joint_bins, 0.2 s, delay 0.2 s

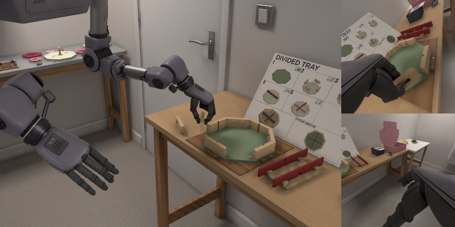R joints -18 11 130 31 -69 18, 379 -203 181, 0 50 -86, 100 0 0, 96, tips 15 -12 123, 26 105 124, 5 106 125, -16 106 122, -40 102 103. L joints -18 1 109 -18 -56 31, 380 319 77, 3 2 -100, -91 -42 -4, 8, tips 15 -34 124, 21 -58 125, 5 -57 125, -12 -43 56, -28 -40 51. Torso joints 586. Base. Camera 879 -606 610, -51 74 -43, 82 57 -1

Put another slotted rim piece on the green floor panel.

128 128 128 128 128 128 255 128 128 128 128 128 128 128 128 128 128 128 128 128 128 128 129 127 121 126 134 130 0 128 128 128 128 128 128 128 128 128 128 128 128 128 128 128 128 128 128 128
